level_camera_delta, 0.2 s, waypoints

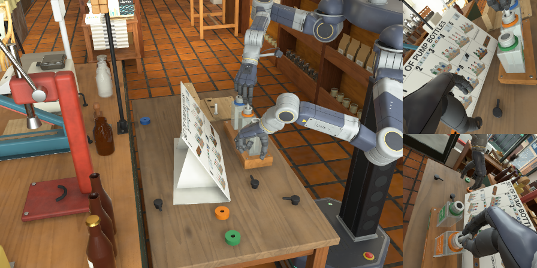R 168 660 1326, -2 100 0, -31 0 -95, 4, tips 15 35 125, 24 54 126, 7 54 126, -10 42 56, -22 42 51. L 156 716 1055, 0 100 1, 79 0 -62, 57, tips 15 -11 124, 24 -83 126, 7 -83 126, -10 -40 66, -21 -39 60. Base. Camera 861, -1 52 85, 100 2 0

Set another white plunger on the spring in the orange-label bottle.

R500500500500500500502t500498499i500502499m500502499r500500500l500500500 L500500500500500500501t500501500i500500500r500500499l499500500 B500500500
